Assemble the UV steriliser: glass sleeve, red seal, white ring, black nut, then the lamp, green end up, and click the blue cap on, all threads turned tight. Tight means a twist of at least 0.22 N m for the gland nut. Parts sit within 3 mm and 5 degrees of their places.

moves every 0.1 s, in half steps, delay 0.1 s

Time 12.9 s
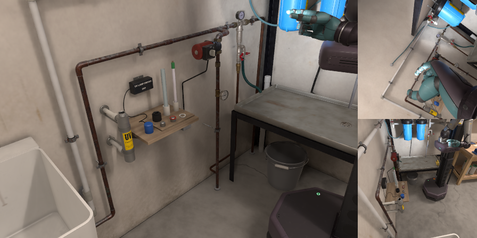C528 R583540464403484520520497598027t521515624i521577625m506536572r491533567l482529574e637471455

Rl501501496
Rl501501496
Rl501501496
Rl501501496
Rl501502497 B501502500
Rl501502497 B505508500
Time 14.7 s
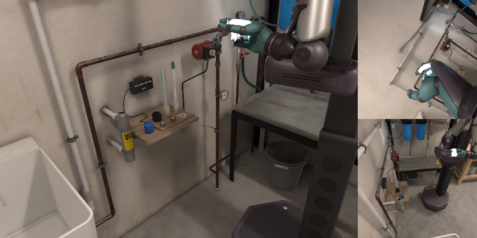C528 R526540439403484519520497598027t521515624i521577625m506536572r491533567l481533562e583470432

B532553500
B529549500
B526543501
B522537500
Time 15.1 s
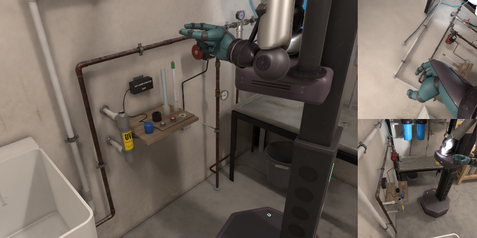C528 R502540429403484519520497598027t521515624i521577625m506536572r491533567l481533562e559470421

B518529500
B513521500
B508513500
hold
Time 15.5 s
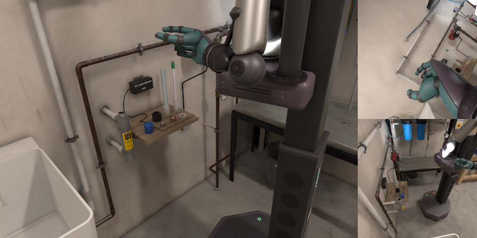C528 R489540424403484519520497598027t521515624i521577625m506536572r491533567l481533562e545470415

hold
hold
hold
hold
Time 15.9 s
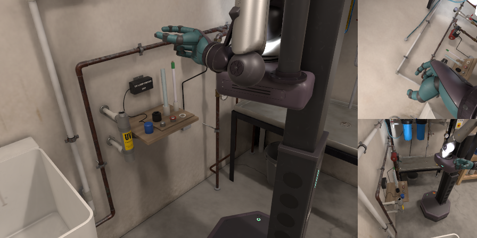C528 R490540423403484519520498598027t521515624i521577625m506536572r491533567l481533562e543470415

hold
hold
hold
R492512518484506500500
R481528538467516498500
